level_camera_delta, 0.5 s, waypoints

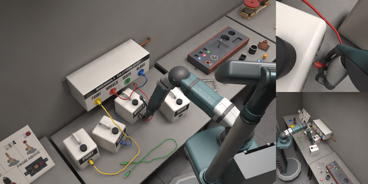R 23 1430 885, -65 74 -18, 58 63 51, 2, tips 17 35 106, 18 59 108, 7 45 63. Base. Camera 1469, 0 79 61, 100 0 0

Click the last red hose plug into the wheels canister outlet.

R523497481500499501498t504521487i505479485m500500501 B500500500
